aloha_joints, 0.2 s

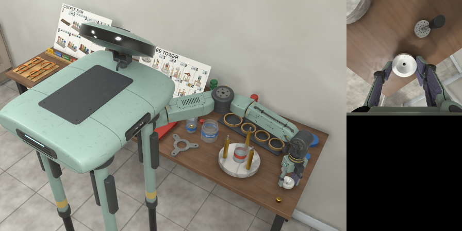R joints 35 96 98 65 -99 -85 31, 478 -598 36, 0 -1 -100, 77 -64 1, 56. Torso joints 605. Base. Camera -608 -697 1253, 63 40 -66, 55 -83 2
[0.613, 1.674, 1.709, 1.127, -1.720, -1.481, 0.542, 0.47, 0.605, 0.000, 0.000, 0.000]

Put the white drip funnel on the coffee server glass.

[0.612, 1.700, 1.707, 1.129, -1.743, -1.495, 0.543, 0.42, 0.606, 0.000, 0.000, 0.000]
